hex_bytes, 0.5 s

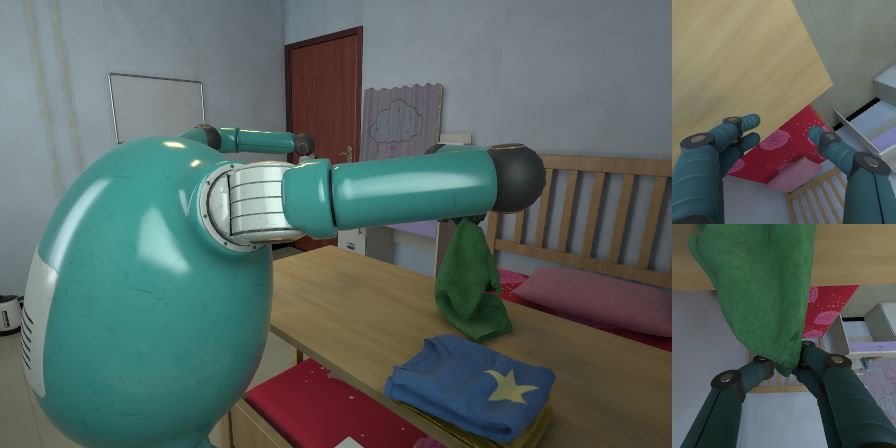R 343 221 926, 52 69 51, -71 1 71, 0, tips 0 -9 146, 12 6 147, -12 4 148. L -39 261 1260, 26 93 27, -5 -27 96, 53, tips 0 36 145, 12 -34 147, -12 -34 147. Base. Camera 1273, 0 24 97, 100 -1 0

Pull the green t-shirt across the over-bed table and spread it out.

6CEA165FF7F76D6813FFF80080080080080080080080080080080080080080080094D800800800800800800800800800800800800
